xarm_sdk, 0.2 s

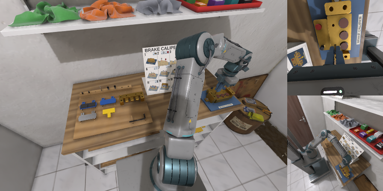R 377 -450 84, 0 1 -100, -100 1 0, 4. Base. Head -15 49. Camera -1 129 611, 64 -17 -75, -26 -96 0
arm.set_servo_cartesian([376.7, -450.0, 84.1, 179.7, 0.3, -90.4])
arm.set_gripper_position(34)
base.move(0.0, 0.0, 0.0)
head.move(-15.2, 48.6)

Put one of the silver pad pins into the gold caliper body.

arm.set_servo_cartesian([376.7, -450.0, 81.9, 179.8, 0.3, -90.4])
arm.set_gripper_position(2)
base.move(0.1, 0.1, 0.0)
head.move(-15.1, 48.6)
